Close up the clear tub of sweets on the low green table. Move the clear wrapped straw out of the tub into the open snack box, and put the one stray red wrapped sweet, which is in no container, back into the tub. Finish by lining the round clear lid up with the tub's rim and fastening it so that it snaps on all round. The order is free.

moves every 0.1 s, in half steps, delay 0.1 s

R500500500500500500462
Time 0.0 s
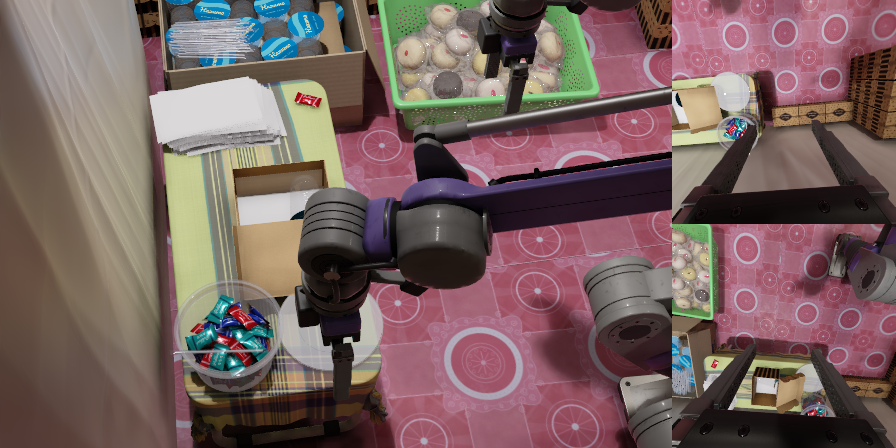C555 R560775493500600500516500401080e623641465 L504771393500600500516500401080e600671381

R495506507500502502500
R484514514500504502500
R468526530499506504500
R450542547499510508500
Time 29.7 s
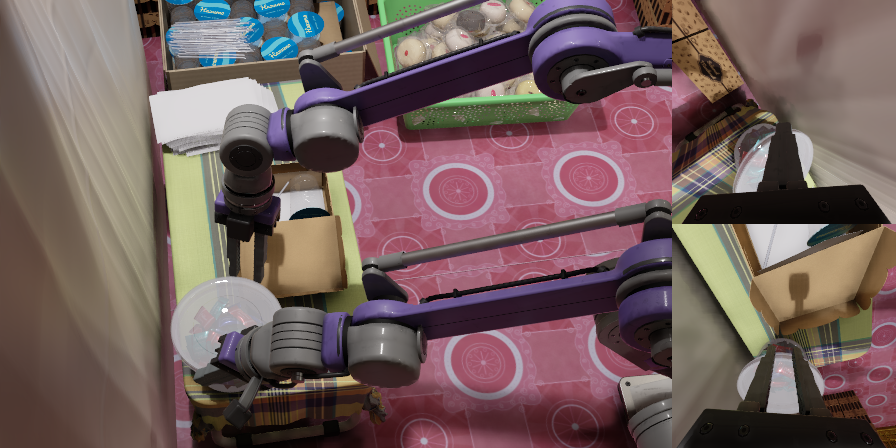C555 R474824453494598480596500472024e571719464 L460823412445581522421442517000e586726386

hold
hold
hold
hold
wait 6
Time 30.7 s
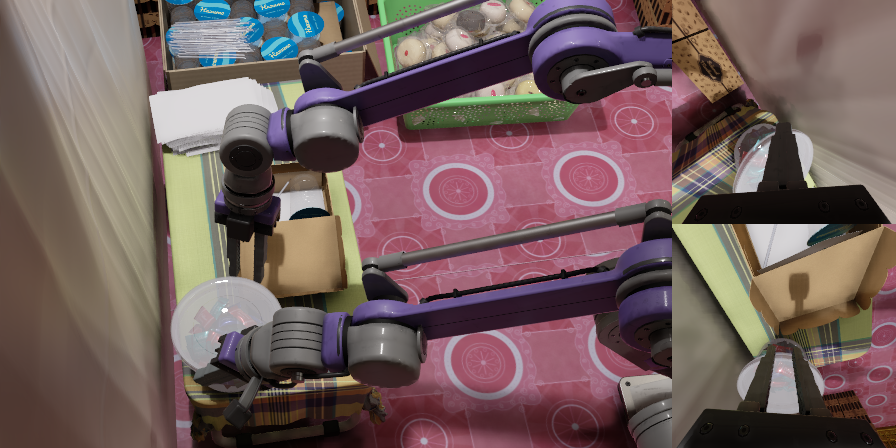C555 R474824453494598480596500472024e571719464 L460823412445581522421442517000e586726386

hold
hold
hold
hold
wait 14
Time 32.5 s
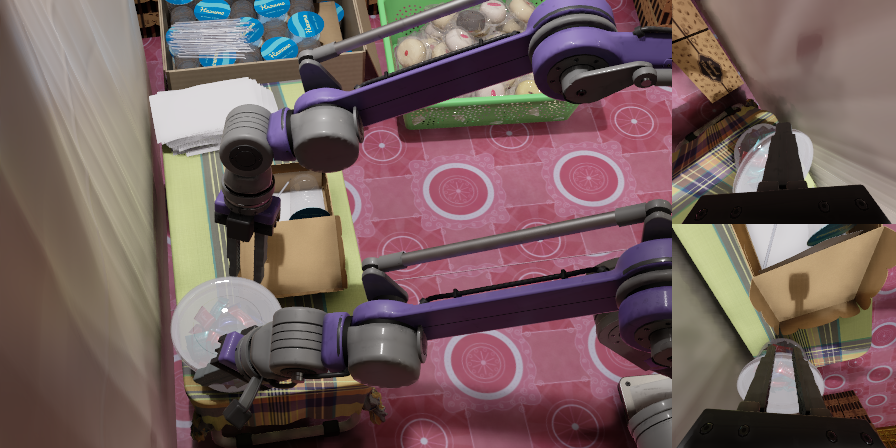C555 R474824453494598480596500472024e571719464 L460823412445581522421442517000e586726386

hold
R500500502 L500500498
R503496506 L497496494
R503488508 L497488492
R501480504 L499480496
R498482496 L502484504
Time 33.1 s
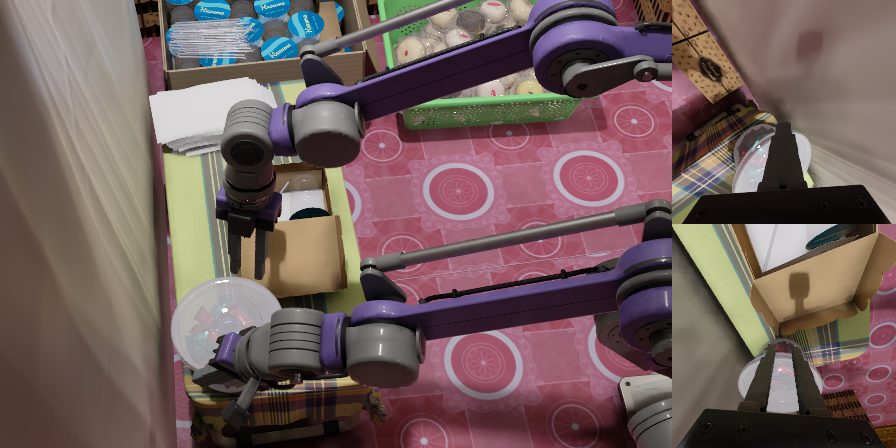C555 R474822454494598480596500472024e571717464 L460821412446581523421442517000e586725386

R497490490 L503490510
R496496484 L504496516
R496498482 L504498518
R495500480 L505498520
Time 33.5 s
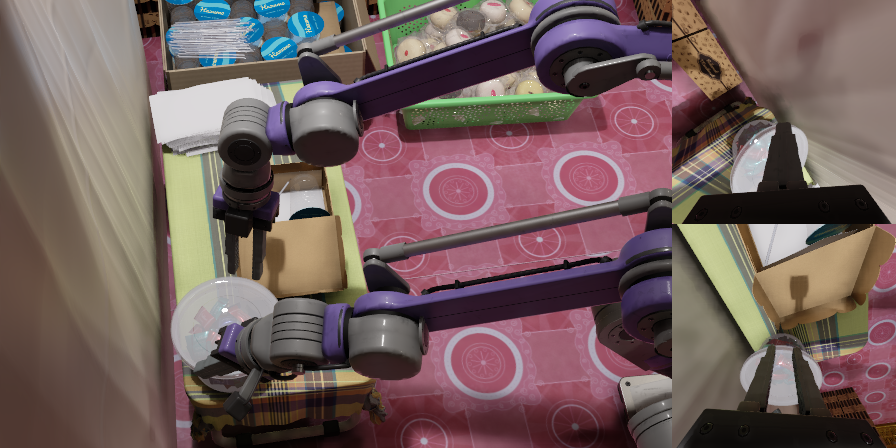C555 R473820451494598480596500472024e571716463 L461819414445581523421442517000e586722386

R494500483 L505500520
R494500483 L504502518
R496502484 L504502514
R496504488 L503502510
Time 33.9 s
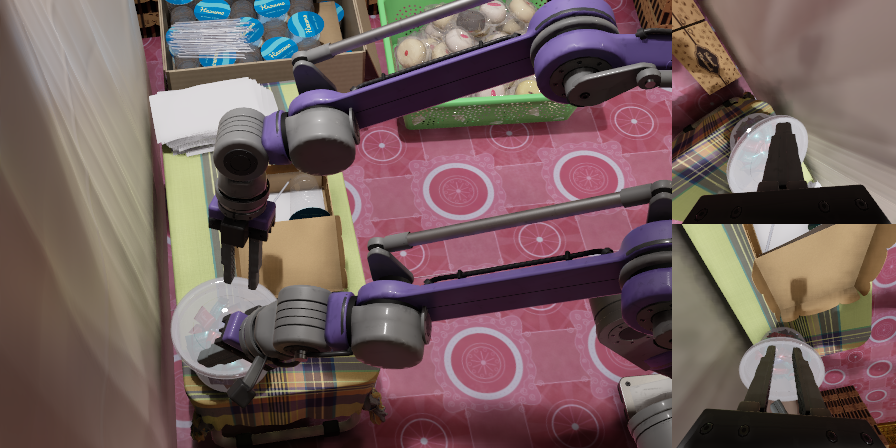C555 R472820448494598480596500472024e571718462 L462819418445581523421442517000e586721388

R497506494 L503506506
R500514498 L501514504
R500520500 L500520502
R500516500 L500516500
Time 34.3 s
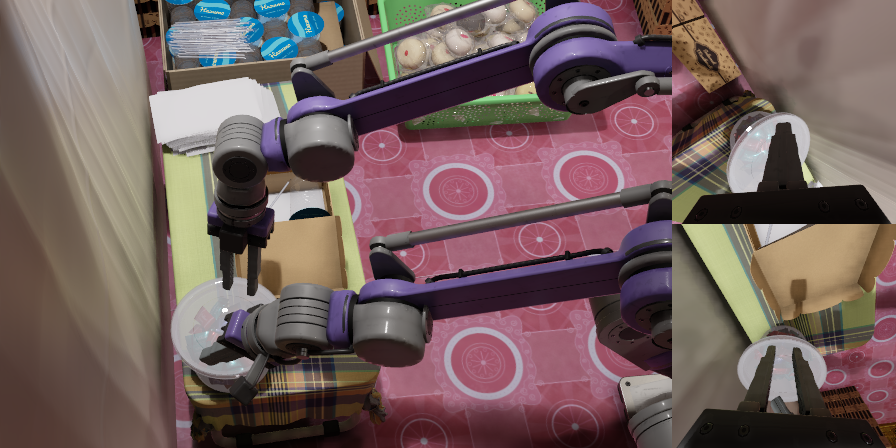C555 R472822447494598480596500472024e571721461 L462821419445581523421441517000e586722389

hold
hold
hold
hold
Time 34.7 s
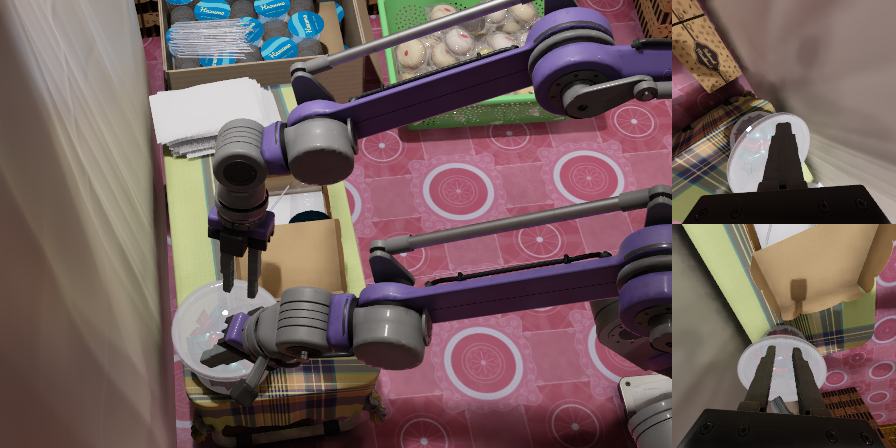C555 R472824447494598480596500472024e571723461 L462822419445581523421441517000e586724389

hold
hold
hold
hold
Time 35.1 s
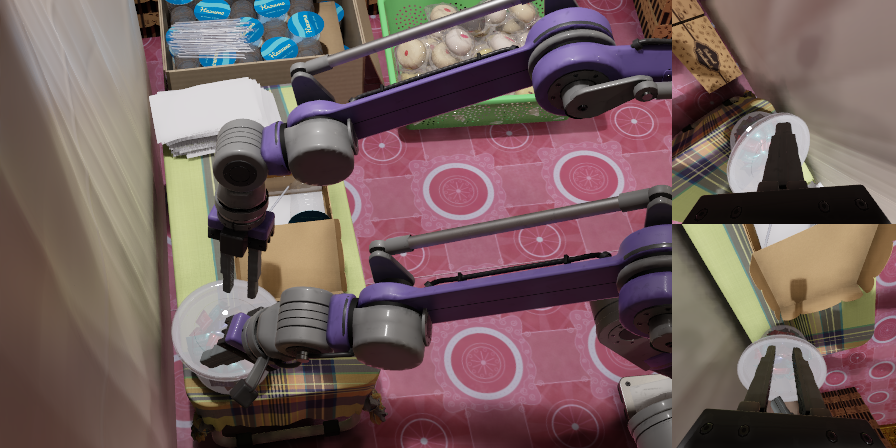C555 R472824447494598480596500472024e571723461 L462822419445581523421441517000e586724389

L500502500
hold
hold
hold
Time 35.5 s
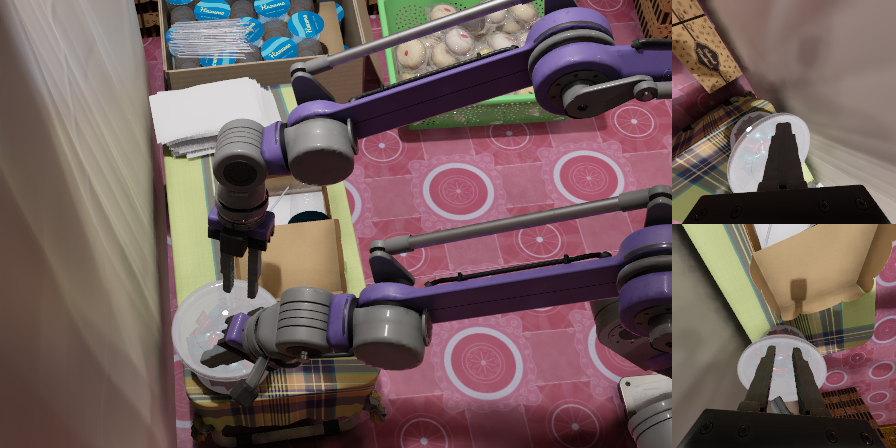C555 R472824447494598480596500472024e571723461 L462822419445581523421441517000e586724389

hold
hold
hold
hold
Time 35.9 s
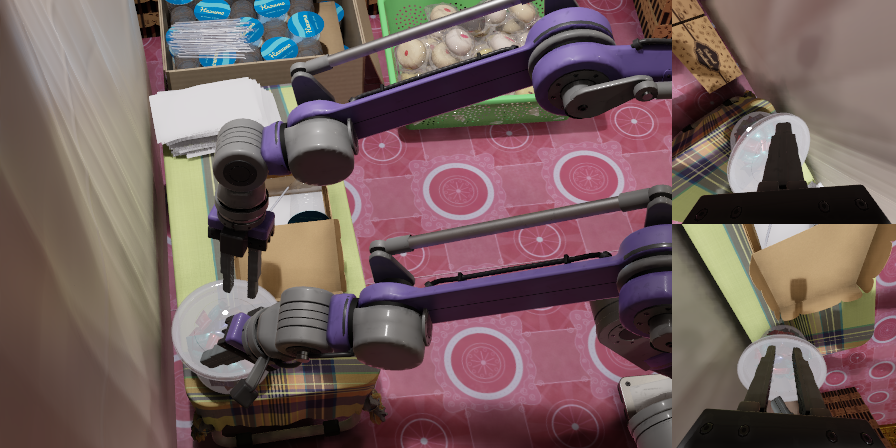C555 R472824447494598480596500472024e571723461 L462822419445581523421442517000e586724389

R500494500 L500494500
R500488500 L500488500
R500486500 L500488500
R500488500 L500488500
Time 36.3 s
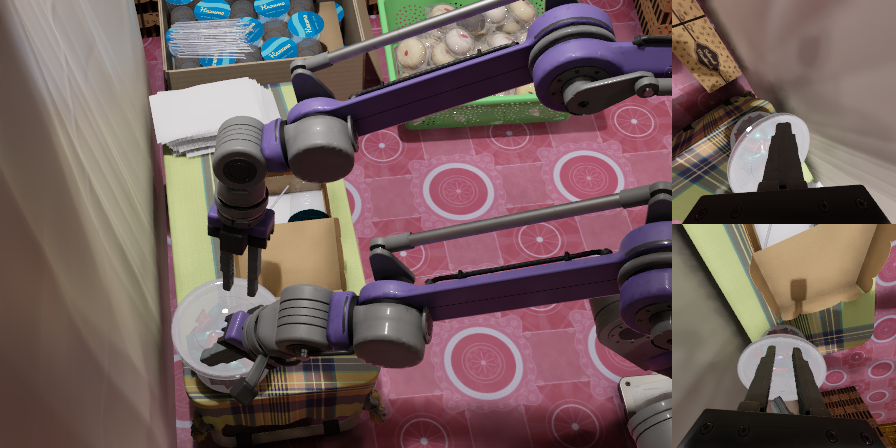C555 R472822447494598480596500472024e571720461 L462821419445581523421442517000e586722389

hold
hold
hold
hold
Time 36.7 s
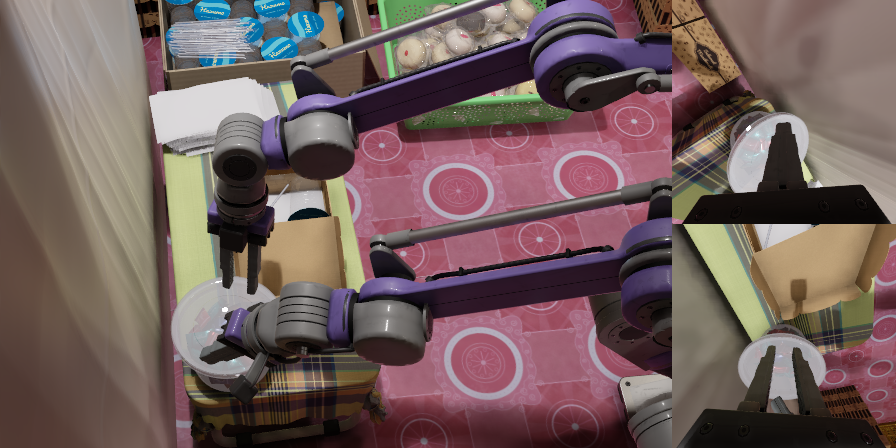C555 R472821447494598480596500472024e571720461 L462820419446581523421442517000e586721389

hold
hold
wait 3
R500510502 L500510502
R501520504 L501520504
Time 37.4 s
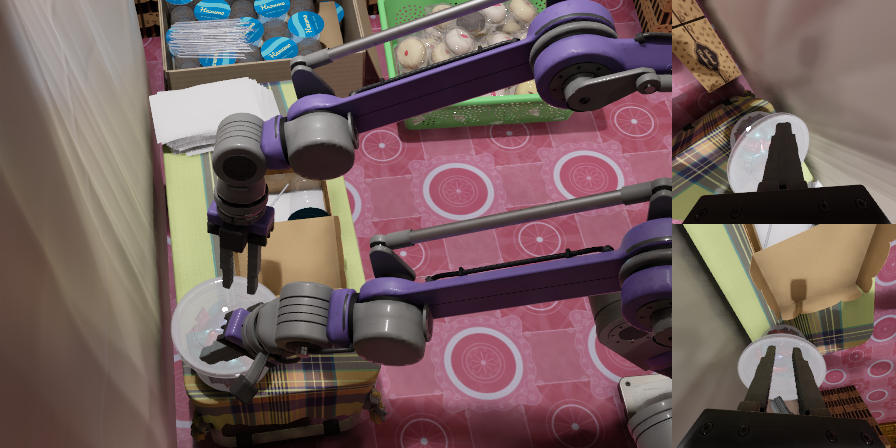C555 R472821447494598480596500472024e571720461 L462820419445581523421442517000e586721389

R500528502 L501528504
R500538502 L499536504
R500540502 L499536504
hold
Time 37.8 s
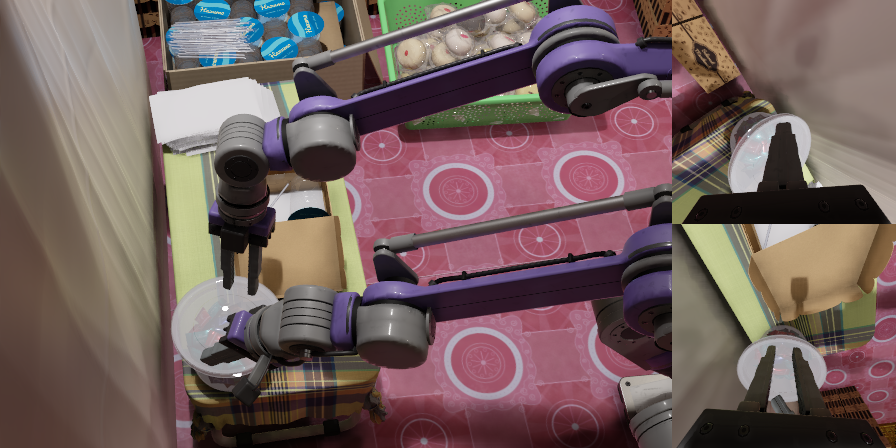C555 R472822447493598479596501472024e571722461 L462821419444580523422440517000e586724389

hold
R498532502 L499526504
R498524502 L499520504
R500516502 L499512504
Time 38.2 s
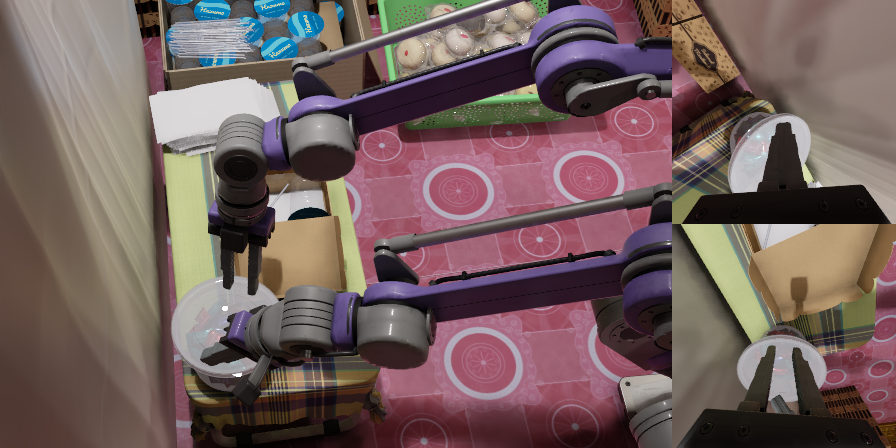C555 R472822447494598479596500472024e571722461 L462821419444580523422440517000e586723389

R500506502 L499504504
R498500502 L499498504
R500494502 L501494504
L500494502
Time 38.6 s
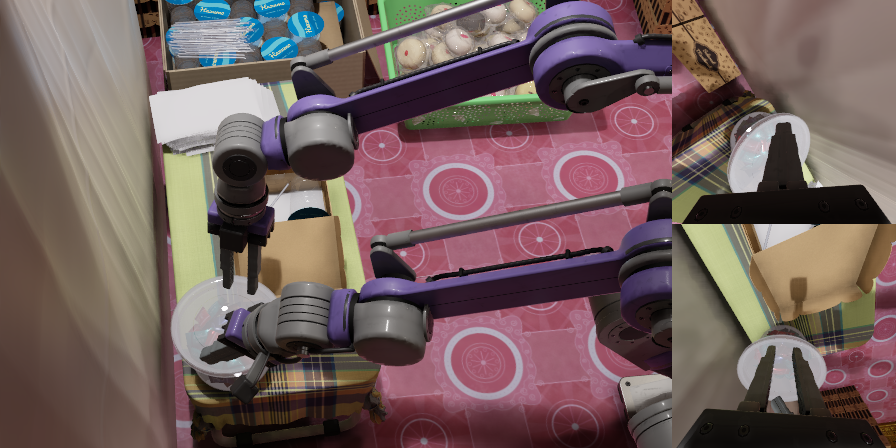C555 R472821447494598480596500472024e571720461 L462820419445581522421441517000e586722389

hold
hold
hold
R500498502 L500500498
R501498506 L497500494
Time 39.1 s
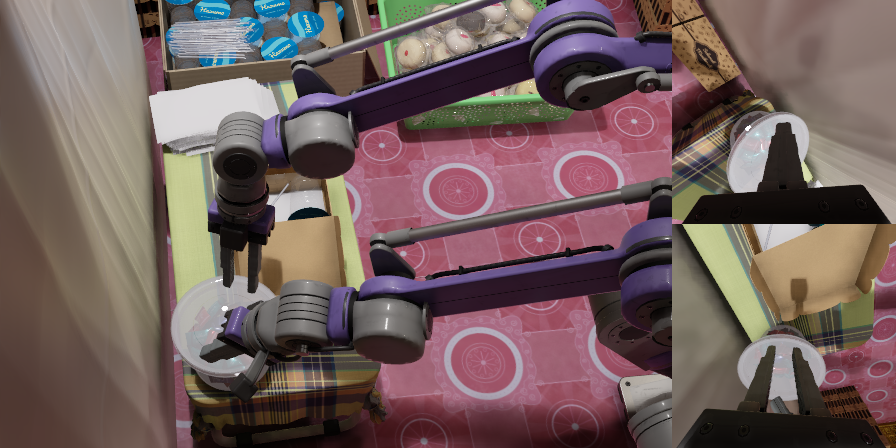C555 R472821447494598480596500472024e571719461 L462820419446581523421442517000e586721389

R502500512 L496500488
R504500516 L496500484
R504500518 L494500483
R505500520 L494500483
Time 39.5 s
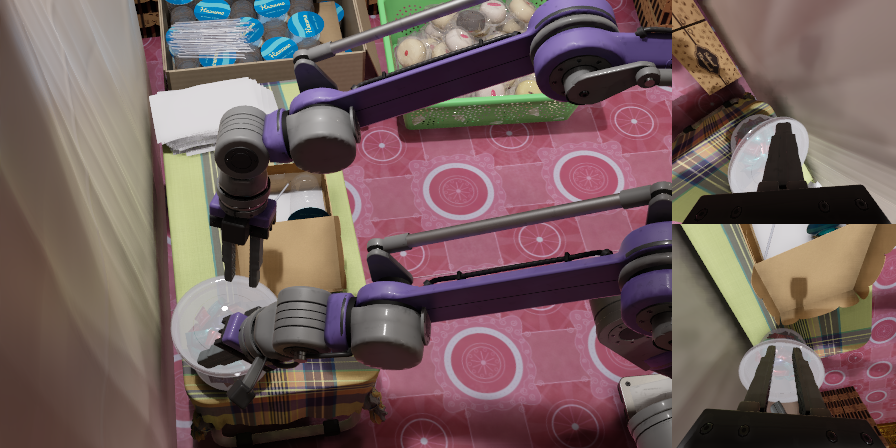C555 R473821450494598480596500472024e571718462 L461820417446581523421442517000e586722388

R505500520 L493500481
R504500518 L495500480
R504504514 L496504486
R504510512 L497510490
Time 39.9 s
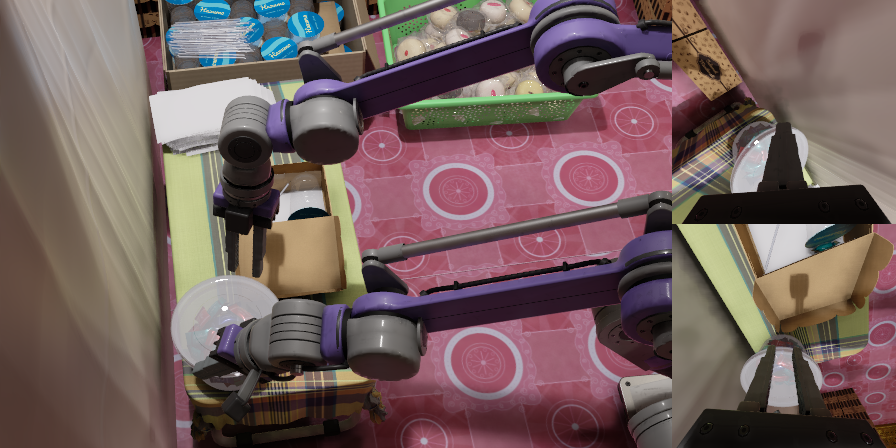C555 R474821454494598480596500472024e571716464 L460820413446581523421442517000e586723386

R503516506 L497514494
R500518500 L500516500
R499512494 L503512506
R497504490 L503506510
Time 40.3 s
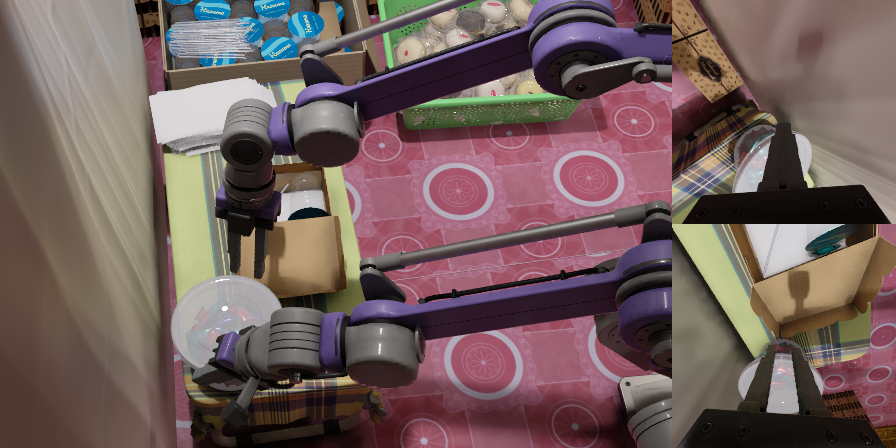C555 R474824455494598480596500472024e571718465 L460823412446581523421442517000e586726386

L501500508
R500496498 L501496504
R500494498 L500494502
R499494496 L500494502
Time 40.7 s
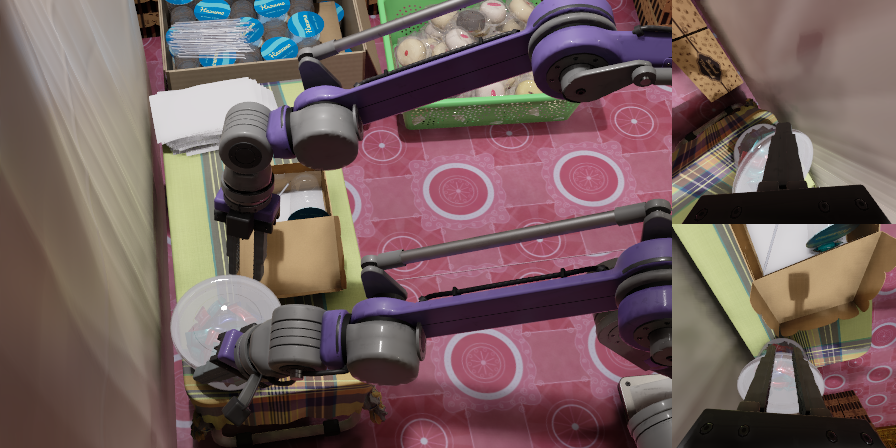C555 R474823454494598480596500472024e571719464 L460822413445581522421442517000e586726386

hold
R500498498
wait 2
R500502498 L500502502
R500504498 L500504502
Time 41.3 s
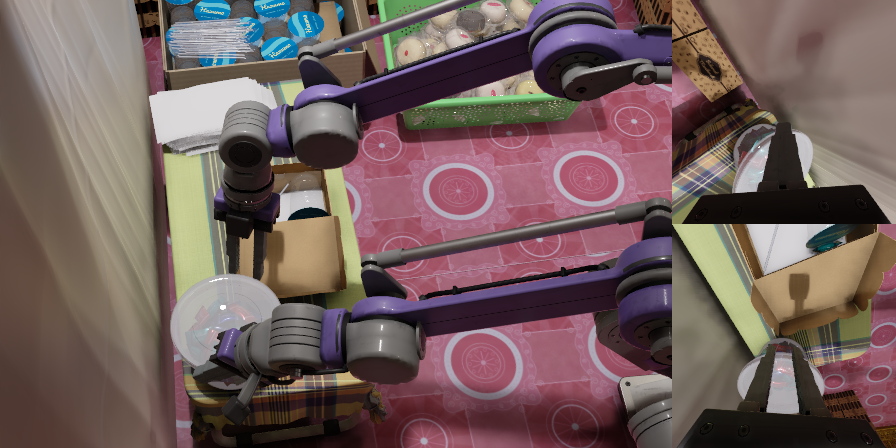C555 R474823454494598480596500472024e571718464 L460822413445581522421442517000e586726386

R500504498 L500504502
R500504498 L502502502
R500502502 L500502498
R503500508 L497500492
